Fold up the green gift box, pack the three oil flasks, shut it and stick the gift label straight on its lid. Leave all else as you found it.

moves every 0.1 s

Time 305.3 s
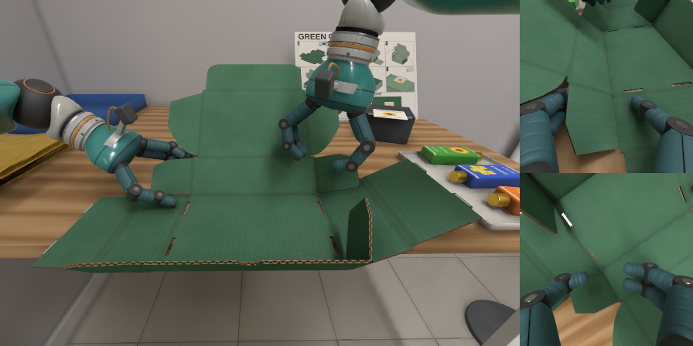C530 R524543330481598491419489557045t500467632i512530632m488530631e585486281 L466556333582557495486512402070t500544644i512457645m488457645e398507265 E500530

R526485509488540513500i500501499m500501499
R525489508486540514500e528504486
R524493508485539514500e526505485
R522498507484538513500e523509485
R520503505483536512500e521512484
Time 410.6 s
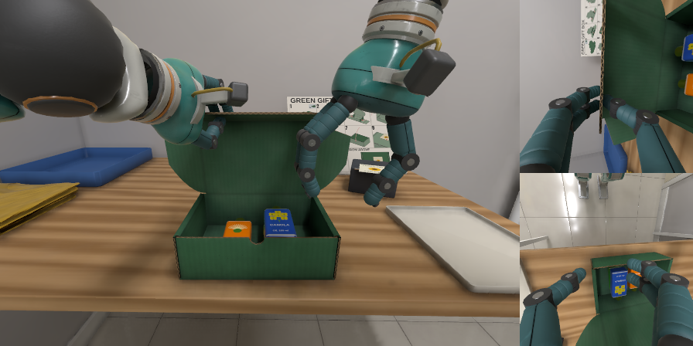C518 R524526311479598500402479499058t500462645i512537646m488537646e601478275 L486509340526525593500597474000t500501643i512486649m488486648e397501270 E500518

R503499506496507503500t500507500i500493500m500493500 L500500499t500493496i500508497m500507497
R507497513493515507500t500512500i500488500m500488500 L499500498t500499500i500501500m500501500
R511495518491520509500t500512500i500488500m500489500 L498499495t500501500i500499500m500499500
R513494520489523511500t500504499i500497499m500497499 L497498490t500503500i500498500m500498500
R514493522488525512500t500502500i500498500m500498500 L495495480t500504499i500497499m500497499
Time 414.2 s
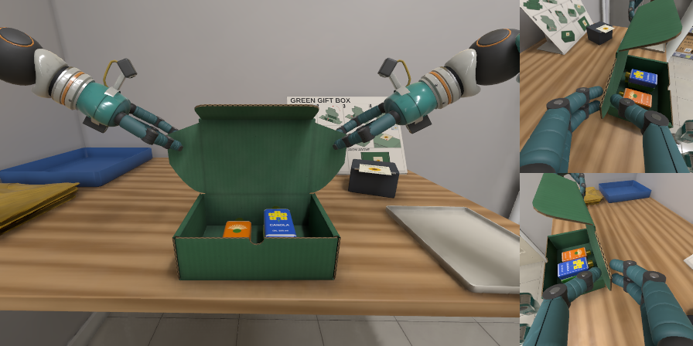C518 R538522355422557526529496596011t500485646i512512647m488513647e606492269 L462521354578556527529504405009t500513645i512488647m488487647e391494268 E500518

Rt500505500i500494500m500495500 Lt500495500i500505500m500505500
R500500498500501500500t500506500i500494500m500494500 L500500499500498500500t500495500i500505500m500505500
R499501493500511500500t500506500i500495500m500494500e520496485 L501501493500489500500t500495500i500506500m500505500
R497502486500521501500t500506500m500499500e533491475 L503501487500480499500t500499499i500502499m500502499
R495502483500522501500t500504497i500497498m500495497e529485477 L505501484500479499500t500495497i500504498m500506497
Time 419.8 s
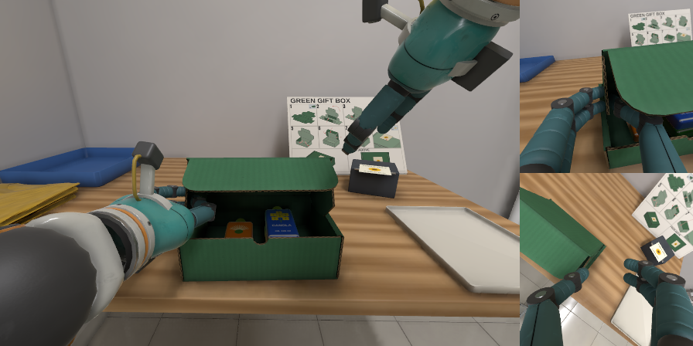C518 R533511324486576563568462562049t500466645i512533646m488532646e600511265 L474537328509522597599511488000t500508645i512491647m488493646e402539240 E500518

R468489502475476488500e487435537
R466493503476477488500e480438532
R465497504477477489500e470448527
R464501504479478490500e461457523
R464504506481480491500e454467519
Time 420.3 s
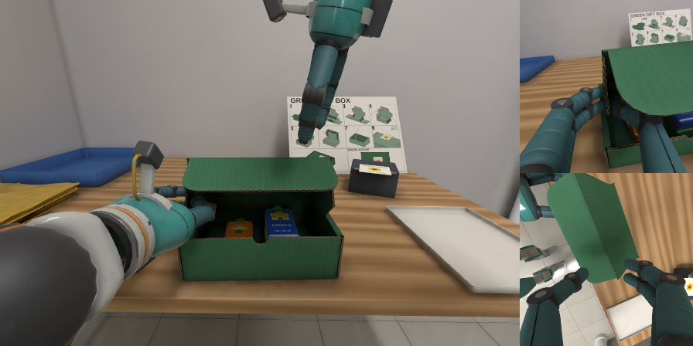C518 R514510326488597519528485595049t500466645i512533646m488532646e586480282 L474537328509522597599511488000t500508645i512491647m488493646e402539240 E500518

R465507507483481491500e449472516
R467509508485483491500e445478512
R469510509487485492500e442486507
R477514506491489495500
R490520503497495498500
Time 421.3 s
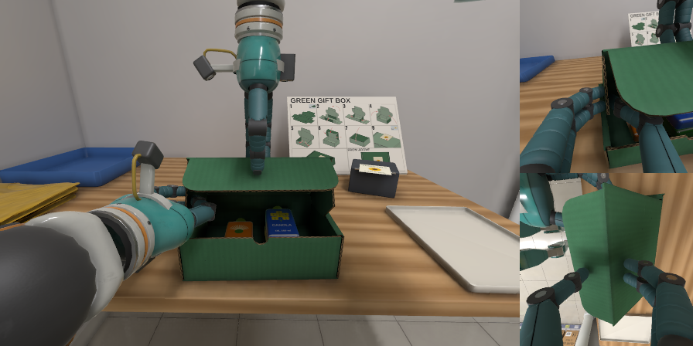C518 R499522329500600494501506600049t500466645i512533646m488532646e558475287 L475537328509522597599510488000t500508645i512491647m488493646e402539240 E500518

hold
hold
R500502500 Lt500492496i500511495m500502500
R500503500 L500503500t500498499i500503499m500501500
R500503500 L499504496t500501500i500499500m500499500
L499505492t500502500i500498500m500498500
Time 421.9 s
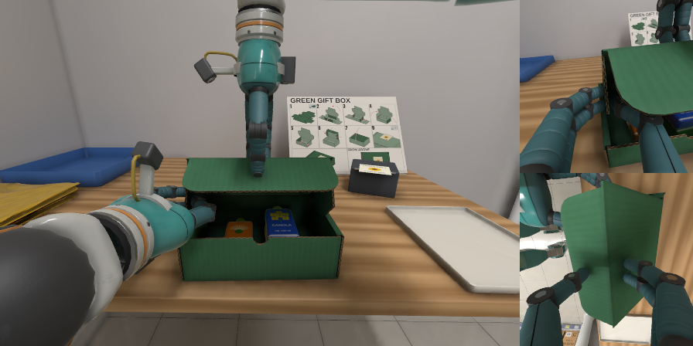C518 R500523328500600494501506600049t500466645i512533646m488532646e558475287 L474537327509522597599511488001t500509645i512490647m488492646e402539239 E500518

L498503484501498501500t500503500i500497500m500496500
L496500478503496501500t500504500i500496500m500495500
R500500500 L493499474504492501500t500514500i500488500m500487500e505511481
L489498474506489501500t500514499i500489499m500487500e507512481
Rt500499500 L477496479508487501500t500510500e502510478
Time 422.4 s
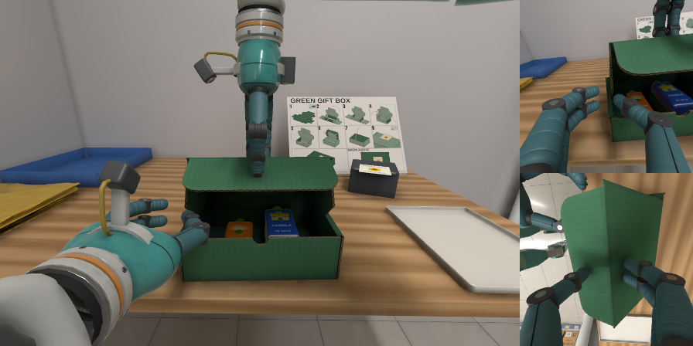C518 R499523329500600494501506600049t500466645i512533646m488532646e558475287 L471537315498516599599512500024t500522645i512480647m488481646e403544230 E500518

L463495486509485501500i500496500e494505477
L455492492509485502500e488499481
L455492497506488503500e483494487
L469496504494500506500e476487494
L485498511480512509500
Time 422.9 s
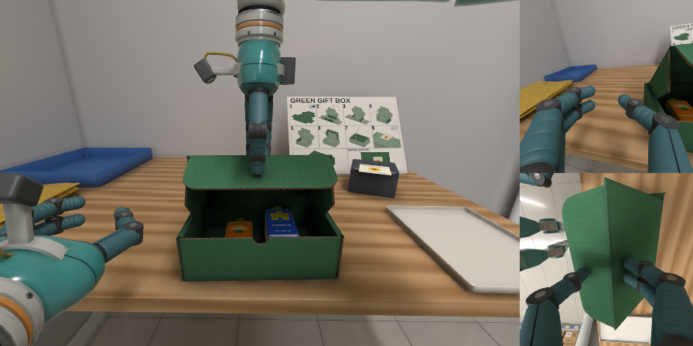C518 R499523329500600494501506600050t500466645i512533646m488533646e558475287 L450534312480508598597517518032t500526645i512476647m488476646e395543222 E500518

L493498513474518510500
L495498512474519509500e462454528
L495498511474519509500e465448530
L495498511474519509500e471446530
Rt500500501m500501501 L495499512474518508500e479446529
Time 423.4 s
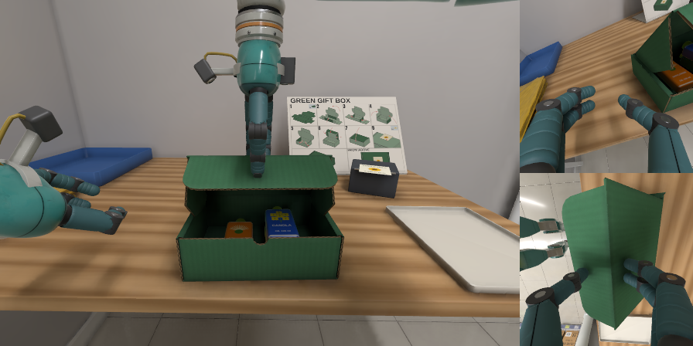C518 R499523329500600494501506600050t500465645i512533646m488533646e558475287 L447534318507552585590534472032t500526646i512476647m488476646e377518236 E500518

L496499513474519509500
Rt500501500 L496498515473521510500
Rt500501500 L497500517472523510500
Rm500499500 L498501520473527511500
L501503523475531511500
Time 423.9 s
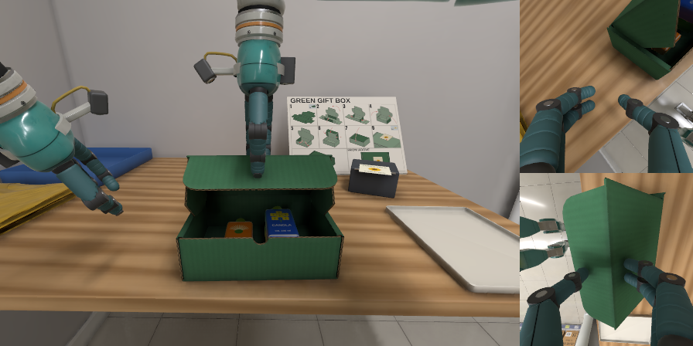C518 R499523329500600494501506600050t500466646i512533646m488534647e558475287 L446536327520588544561524424032t500526646i512476647m488476646e377495253 E500518

L505505525480534510500
Rm500499499 L508508526485535508500
L509510528491536507500
L510511529497536504500
Rt500500499m500499500 L511512528502534501500
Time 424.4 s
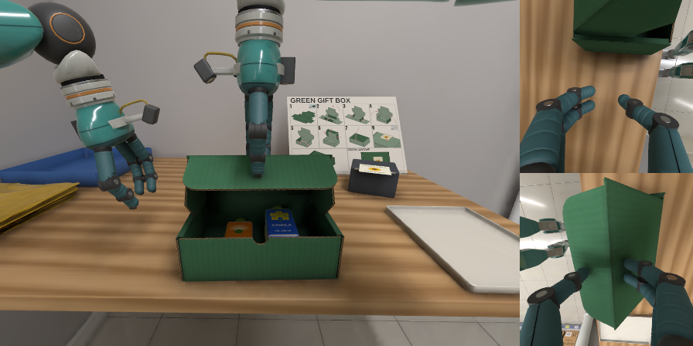C518 R499523329500600494501506600050t500466646i512533646m488533646e558475287 L450540340522597507497508400032t500526646i512476647m488476646e397491273 E500518

L512513527506533498500
L513513527507532497500
L515514526507530497500
L518514524506527498500
L519515522505523498500
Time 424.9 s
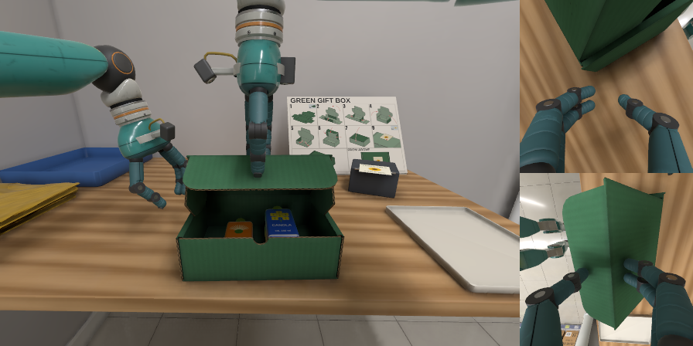C518 R499523329500600494501506600050t500466645i512533646m488533646e558475287 L459547354530596501444518419032t500526646i512476647m488476646e417491282 E500518

L523515517504515499500
L526516511503508500500
L522514505
L514511497
R500502500503500500500 L507507493500500500500
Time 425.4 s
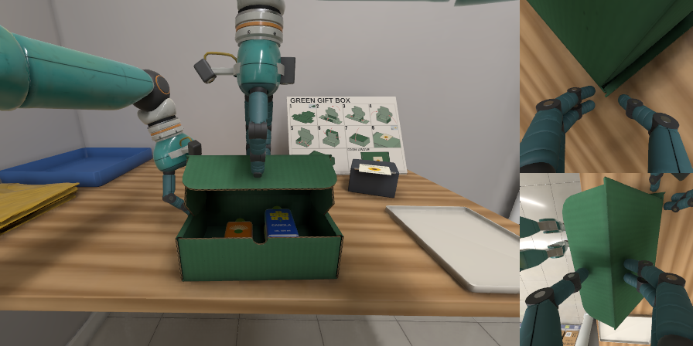C518 R499523329500600494501506600050t500466645i512533646m488533646e558475287 L471555358531595500432522430032t500526646i512476647m488476646e436490285 E500518

R499505500509500500500 L502503493
R500508500513500500500t500500501m500500501 L502500495
R501510501513500500500
R501512501511501500500
R500513502510501500500
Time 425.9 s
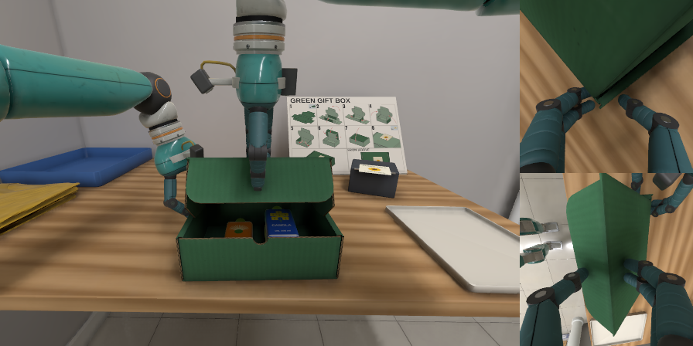C518 R499527329500599514501486599050t500465646i512533646m488533647e565478287 L472555356531595500432522430032t500526646i512476647m488476646e431493285 E500518

R500516501510500500500
R501519499512500500500t500501500m500500499
R501519497513500500500
R501517496512500500500e509507498
R501515496512501499500
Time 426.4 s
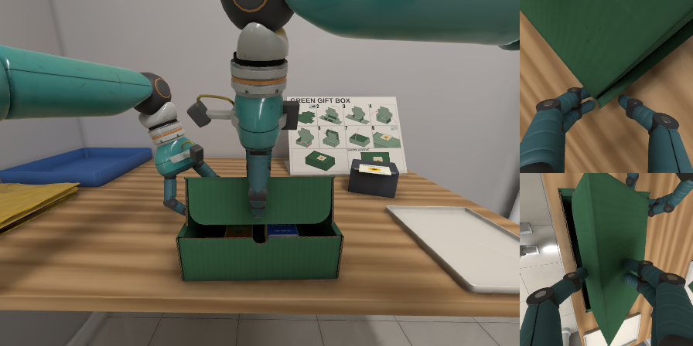C518 R499535328500594535501465594051t500465646i512533646m488533646e571483285 L472555356531595500432522430032t500526646i512476647m488476646e431493285 E500518

R500515495513501499500t500502500m500499500
R500514494512500500500
R501511493509500500500
R501507493499500500500
R500503495486500500500
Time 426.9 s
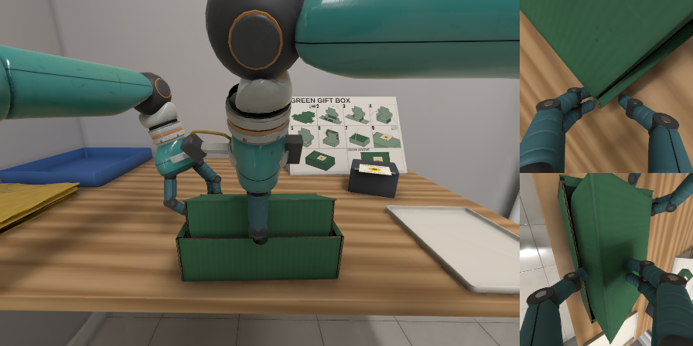C518 R499540325501587549501451587054t500465646i512536647m488536647e573487284 L472556356531595500432522430032t500526646i512476647m488476646e431493285 E500518

R500501497477500500500t500503499i500498500m500498500
R500502498474500500500t500507498i500495499m500495499
R499504498476500500500t500499500i500497500m500497500 L496495504
R499505498480500500500i500497500m500496500 L490486510
R499506499485500501500i500497500 L484475512
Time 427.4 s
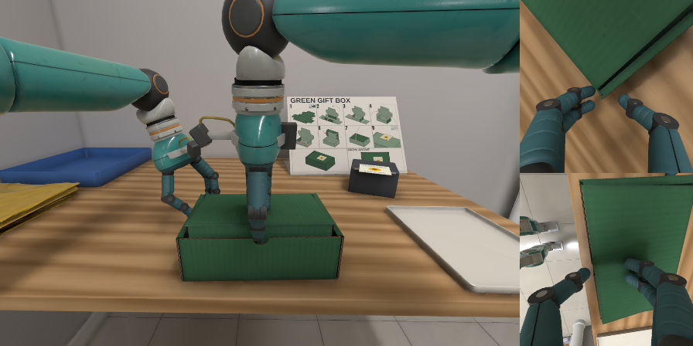C518 R499542323501600509501491600050t500467645i512534647m488535647e567487285 L470553358531595500432522430032t500526646i512476647m488476646e434490285 E500518

R500508499491500501500m500496500 L480467507500499500500
R500508499496500500500 L479466499498496501500
R500506499i500501500 L479471489496492502500
R500504500499500500500i500501500 L481476481495489502500e453499491
Rm500497500 L481479474493485502500
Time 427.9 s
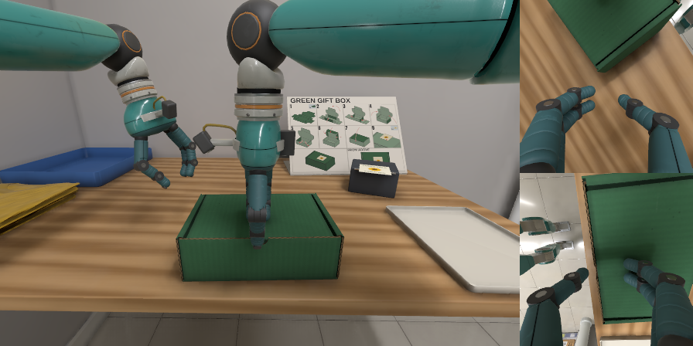C518 R499545323500600500501500600050t500466646i512532646m488533646e564488285 L459537356529596499440517422032t500526646i512476647m488476646e420484284 E500518

R500500500 L482481469492482502500
R502488499 L483483469492482502500
R504474500e505484503 L485486470492483502500
R509464501m500501500e509478502 L488487474492485502500
R514464500m500502500 L490491479493488501500
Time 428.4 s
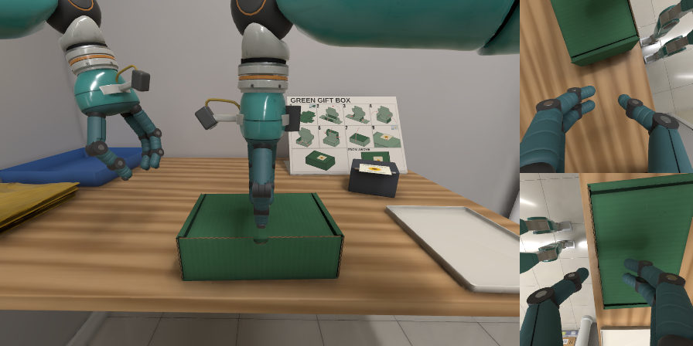C518 R501535322500600500501500600049t500466646i512533646m488531646e567483286 L449528340525597495468503405032t500526646i512476647m488476646e401484277 E500518

R515469500 L495494489
R513477500 L498500496498498500500
R508486500m500501500
R504493500
R501498500
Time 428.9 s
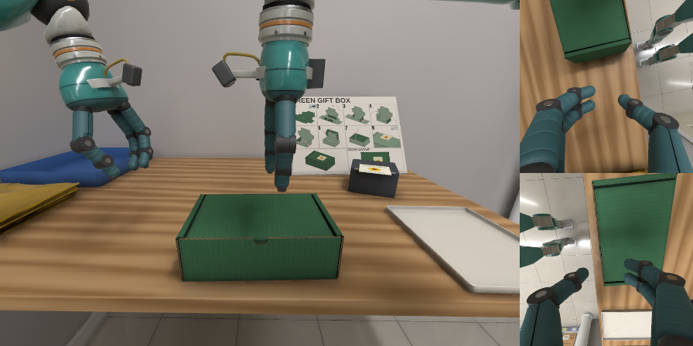C518 R507524322500600500501500600050t500466646i512533646m488533646e571477286 L448527337525597493473500404032t500526646i512476647m488476646e399484275 E500518

hold
R500500500
hold
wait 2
B503498500
B512492499
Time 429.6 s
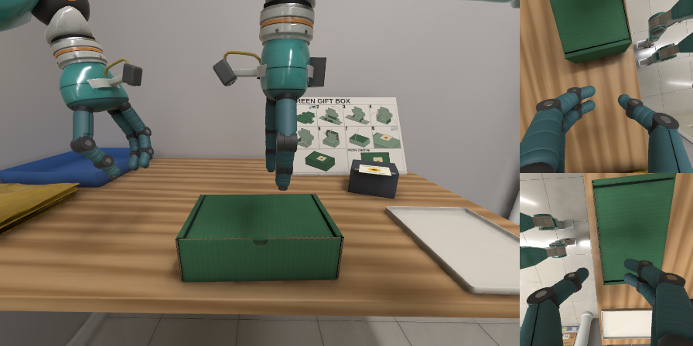C518 R507524322500600500501500600050t500466646i512533646m488533646e571477286 L448527337525597493473500404032t500526646i512476647m488476646e399484276 E500518

R501501501500499500500 B524483498
B535476498
B541472498
B542471498
B539473498
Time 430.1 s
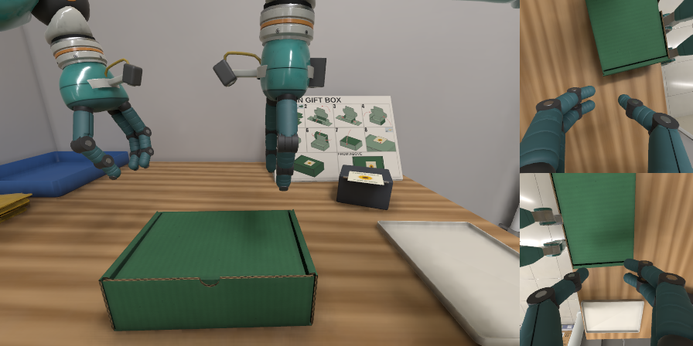C519 R507524322500600500501500600050t500466646i512533646m488533646e570477283 L448527337525597493473500404032t500526646i512476647m488476646e397484273 E500518

B531478498
B520486498
B508494499
L497498497501500500500
hold
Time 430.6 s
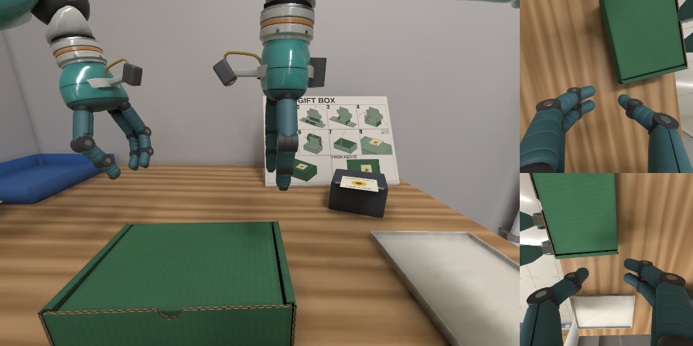C518 R507524322500600500501500600050t500466646i512533646m488533646e572477286 L448526337525597493473500404032t500526646i512476647m488476646e399484276 E500518

hold
hold
hold
hold
hold
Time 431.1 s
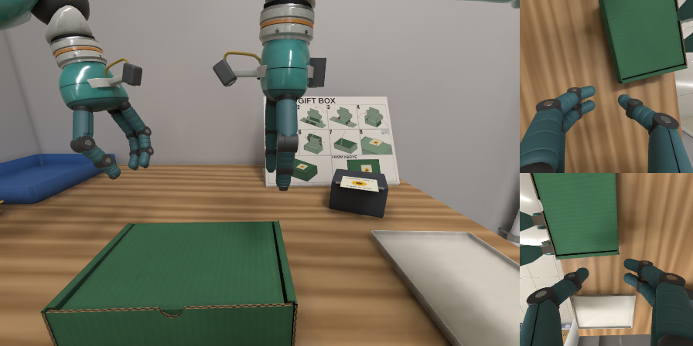C518 R507524322500600500501500600050t500466646i512533646m488533646e571477286 L448526337525597493473500404032t500526646i512476647m488476646e399484275 E500518

hold
hold
R511503505506499501500t500504500i500496500m500496500
R523505510513498501500t500512500i500488500m500488500
R533507514517497502500t500504499i500498500m500498500
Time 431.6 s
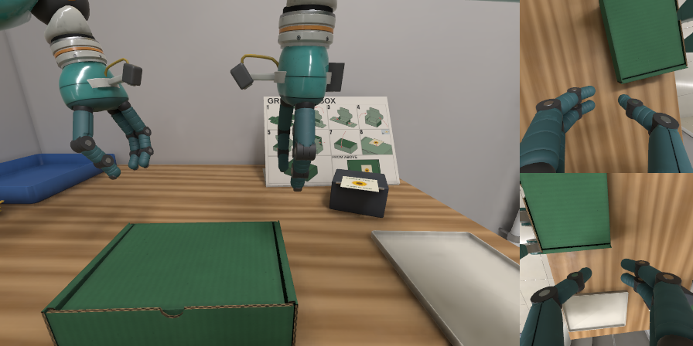C518 R513525325499599512498488599037t500473646i512526647m488526647e578478284 L448527337525597493473500404032t500526646i512476647m488476646e399484275 E500518

R537509517520497502500t500502500i500498500m500498500
R541510519523497503500t500501500i500499500m500499500
R544511520524496503500t500507499i500494499m500494499
R547511522525496503500t500503500i500497500m500497500
R547512522526496503500i500499500m500499500e549510464
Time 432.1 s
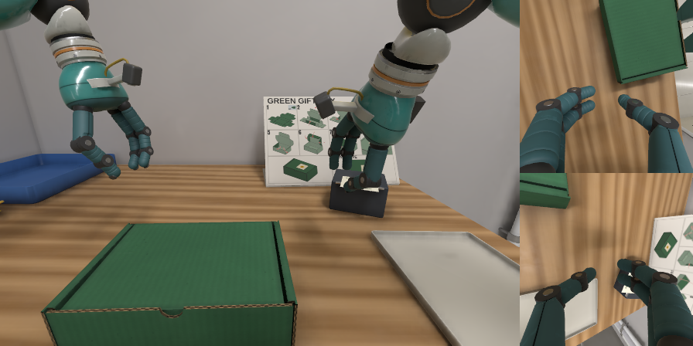C518 R537531337492584553493446584030t500476645i512523646m488524646e605484272 L448527337525597493473500404032t500526646i512476647m488476646e399484275 E500518

R546512522526496503500t500505499i500496499m500496499
R545511521525496503500t500502500i500497500m500497500
R543510520524496502500t500503500
R539510519522497502500t500499501
R532508516518497502500 L500500500
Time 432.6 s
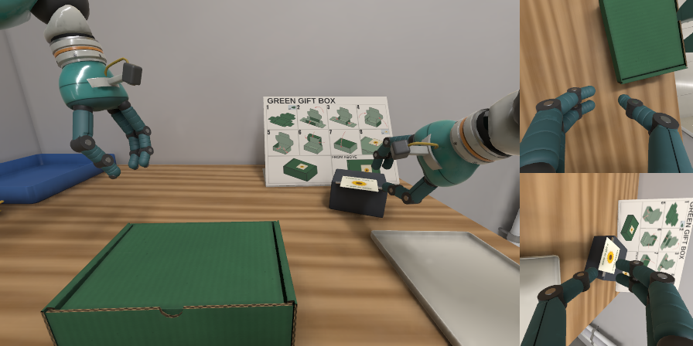C518 R560536349484554583491416553025t500479645i512521646m488521646e623491252 L448526337525597493473500404032t500526646i512476647m488476646e399484276 E500518

R525506512514498501500
R515504507509499501500
R507502503504499501500
R502500501502500500500
hold
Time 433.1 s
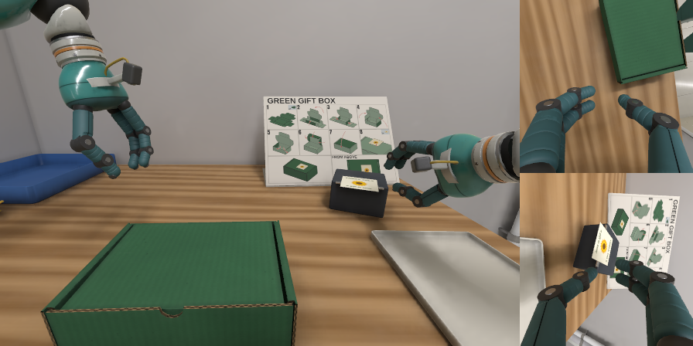C518 R565537351482544588491410543025t500478646i512521646m488521646e626496245 L448526337525597493473500404032t500526646i512476647m488476646e399484275 E500518

R500501500
hold
R499502500
R497508499503500501500
R495516498507499502500
R494522499511499502500e491538487
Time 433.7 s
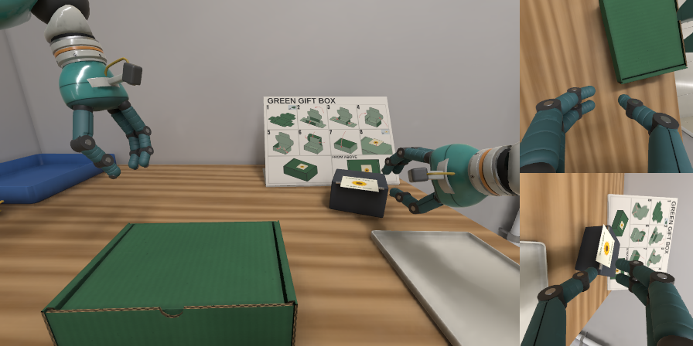C518 R564541351480539590492408538025t500478646i512521646m488521646e625503244 L448526337525597493473500404032t500526646i512476647m488476646e399484275 E500518

R494522503512500503500
R494516511511500503500
R495511519509500502500
R495505521506500501500
R496502517503500500500
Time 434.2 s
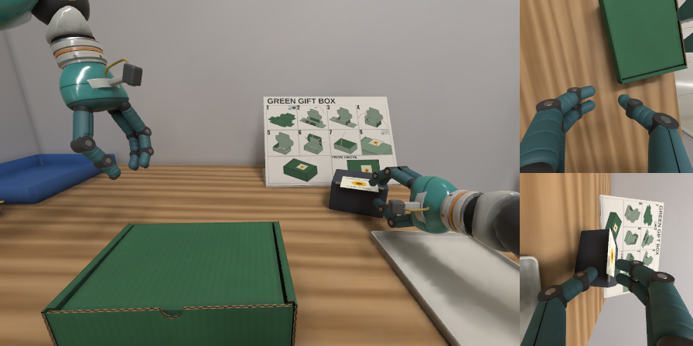C518 R561548357479522595495403522025t500478646i512521646m488521646e615521241 L448527337525597493473500404032t500526646i512476647m488476646e399484275 E500518

R497499511
R499500505501501500500
R500501502
hold
hold
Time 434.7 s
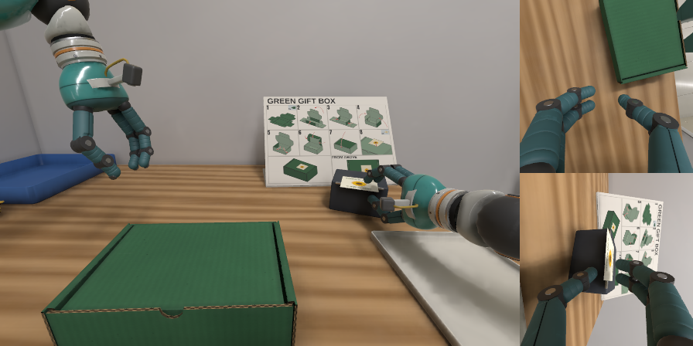C518 R560548361479521596495402520025t500478646i512521646m488521646e612523243 L448527337525597493473500404032t500526646i512476647m488476646e399484275 E500518

hold
Rt500505500i500496500m500496500
hold
Rt500505500i500496500m500496500
Rt500505500i500496500m500496500
Rt500505500i500496500m500496500
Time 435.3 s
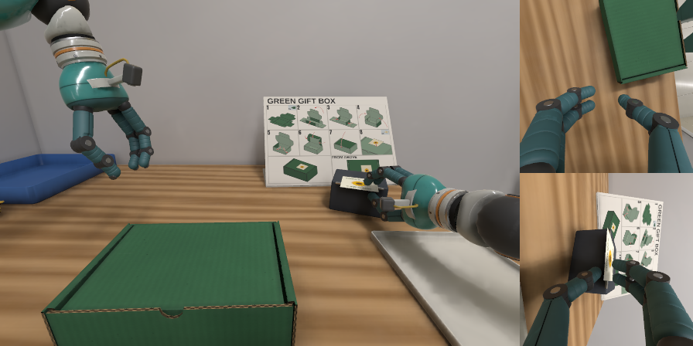C518 R560548361479521596495402520013t500485646i512515646m488516646e612523243 L448527337525597493473500404032t500526646i512476647m488476646e399484275 E500518

Rt500505500i500496500m500496500
Rt500505500i500496500m500496500
Rt500505500i500496500m500496500
Rt500505500i500496500m500496500
Rt500504500i500496500m500496500
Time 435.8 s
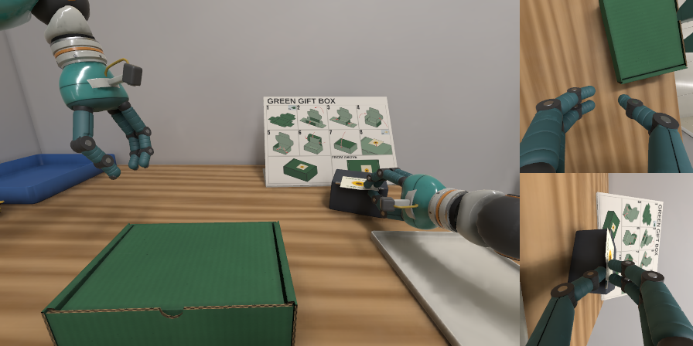C518 R560548361479521596495402520000t500493646i512510646m488510646e612523243 L448527337525597493473500404032t500526646i512476647m488476646e399484275 E500518

R500498500i500496500m500496500
R500495500t500501500i500501500m500495500
R499492501t500503498i500498499m500499499
R499491501t500508496i500494497m500497498
R499490502t500513494i500490496m500494497
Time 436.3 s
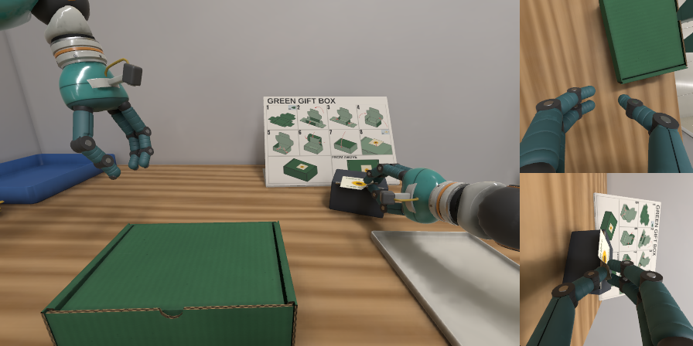C518 R560546361479521596495402521000t500493646i512509646m488507646e613521244 L448527337525597493473500404032t500526646i512476647m488476646e399484275 E500518

R500489502t500514493i500489496m500492497
R500486502i500490496
R500482502t500515493m500493497
R500478501501499500500i500492496m500494497e507483506
R500475499i500494497e509481506
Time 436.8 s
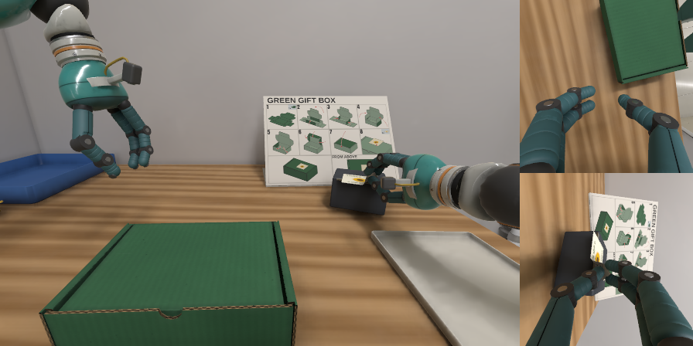C519 R560540362479522595495402522000t500488648i512506646m488504645e615516246 L448526337525597493473500404032t500526646i512476647m488476646e399484275 E500518

R500467496t500521490i500495498m500496498e510481503
R498465491t500520490i500498499m500501500e512480500
R503472488t500509495i500501500m500503501e513480497
R503484486e513486494
R503487488t500504498i500498499m500495498e510489494
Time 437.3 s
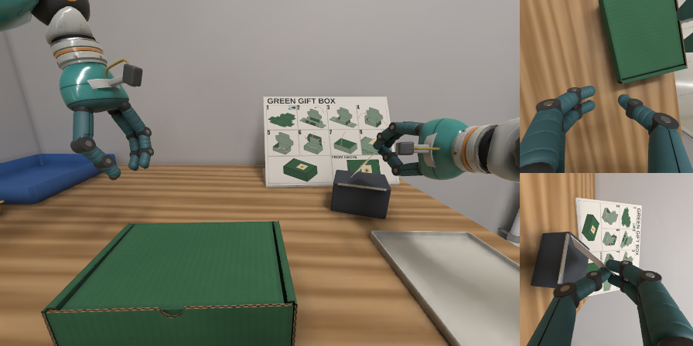C518 R561525357479521595495402521000t500497644i512507646m488509646e622505246 L448527337525597493473500404032t500526646i512476647m488476646e399484275 E500518

R502493492i500496499m500493498
R500495496t500504498i500495498
R500500499t500505498m500493497
Ri500495498
hold
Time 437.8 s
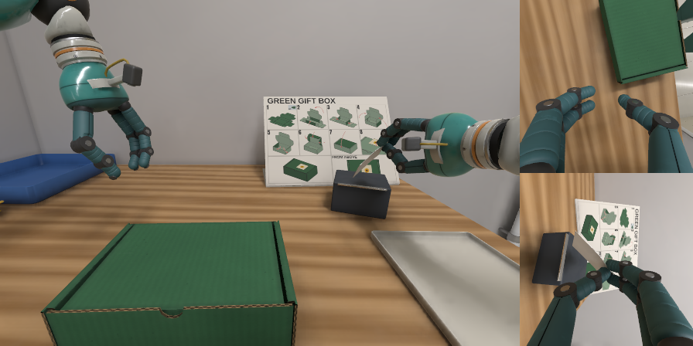C518 R561524356479521595495402520000t500497644i512507646m488507646e623504245 L448527337525597493473500404032t500526646i512476647m488476646e399484275 E500518

hold
R487502495501502506500 L514500506502497497500t500492500i500505500m500508500
R474505491501505512500 L530501512505493494500t500490500m500510500
R464508488501507517500t500506497i500494497m500493497 L542502516507490492500t500495500i500505500m500504500
R458508486502508520500i500494498e465549500 L548501519508489491500t500496500i500505500m500504500
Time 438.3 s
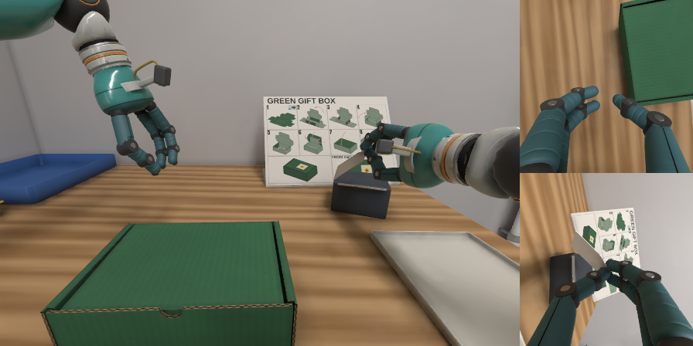C518 R551526353482517597512403519000t500497644i512507646m488507646e617516245 L459527341532595502482508402018t500518646i512481647m488483646e402487277 E500518

R454510484502508522500e456552497 L553502521508488490500t500499500i500502500m500499500
R453510484502509522500t500505498e448552494 L555502522509487489500t500496499i500502499m500503499
R454510484502509521500e443547491 L554502522509487489500t500498500i500503500m500502500
R456509485502508520500e443539489 L550503520508488490500t500496498i500503499m500503499
R463507487502507517500e452528489 L542502517507490492500t500492497i500507498m500506498
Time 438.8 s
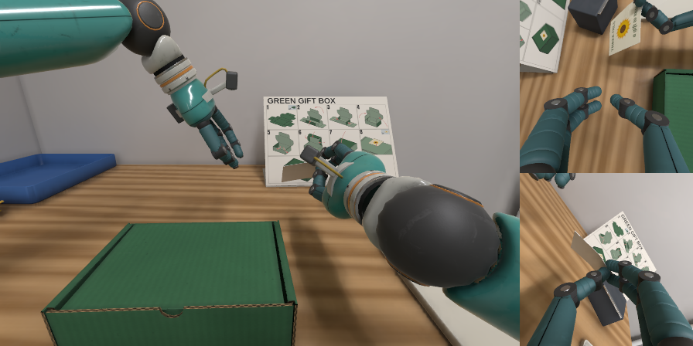C518 R524531343493507600555417510000t500497644i512506646m488507646e589541241 L491528354547584526510524403010t500513644i512486646m488486646e415493281 E500518

R472506490502505513500e463518491 L532501513506493494500t500501500i500501500m500500501
R483504494501503508500 L520501508504496496500t500503502m500499501
R492503497500502504500 L509501503502497498500
L503500501t500502501
hold
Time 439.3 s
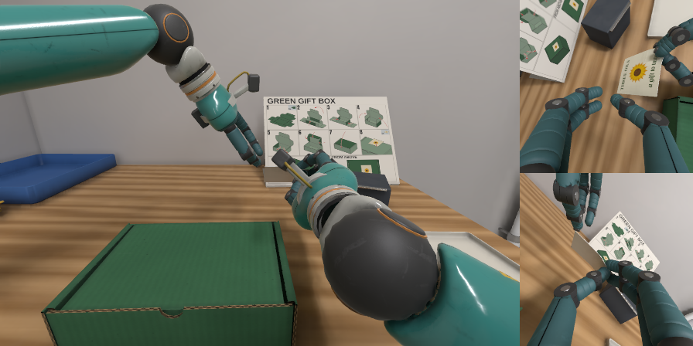C518 R518532341498505600564423506000t500497644i512506646m488507646e577547239 L499528357550580533518528405011t500515646i512487646m488487646e421495282 E500518

hold
hold
B497502500
B488507501
R499499499 B475515502
B463522503
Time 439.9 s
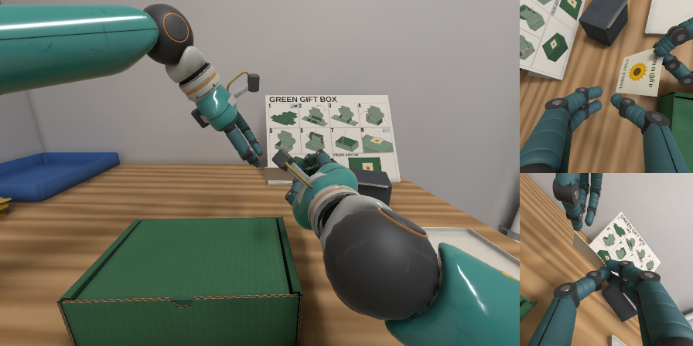C519 R518533341497506600564423506000t500497644i512506646m488507646e577547238 L499529357550581532517527405011t500515646i512486646m488486646e420495281 E500518

B454527503
B450529503
B451529503
B455527503
B462522503
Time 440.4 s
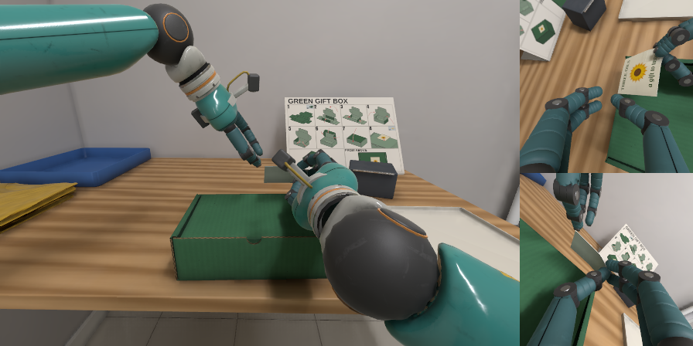C518 R518532341497505600563423506000t500497644i512506646m488507646e576547237 L499528357550580533518528406011t500515646i512486646m488486646e419495280 E500518

B473516502
B486509501
hold
hold
R501501502
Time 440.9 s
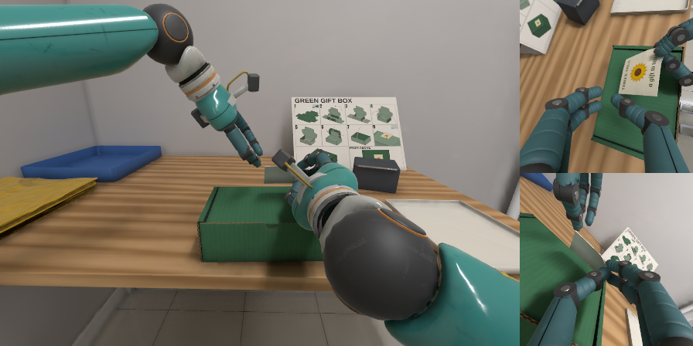C519 R518533341498506600563423506000t500497644i512506646m488507646e577547238 L499528357550580533518528406011t500515646i512486646m488486646e421495282 E500518

Rt500504499i500494497m500492497
hold
hold
hold
R497503501494499500500 L500501500
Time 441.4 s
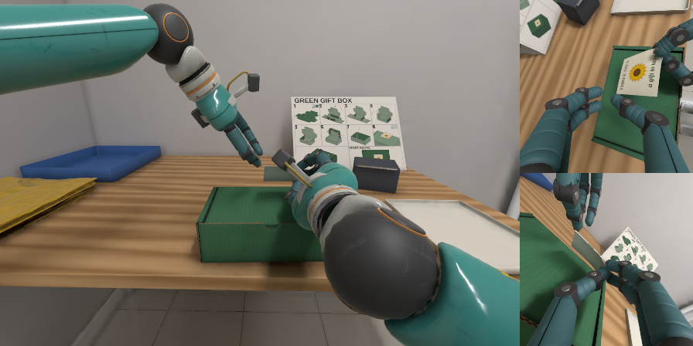C518 R518532341497505600563423506000t500497645i512506646m488507646e577547239 L499528357550580533517528406011t500515646i512486646m488486646e421495282 E500518

R494506502489498499500 L499502500
R493508502489498499500t500505498m500492496 L498503501
R495510501491498499500m500493496 L499504501
R498508499493499500500t500504498 L499504500
R500505497494500500500 L499504500
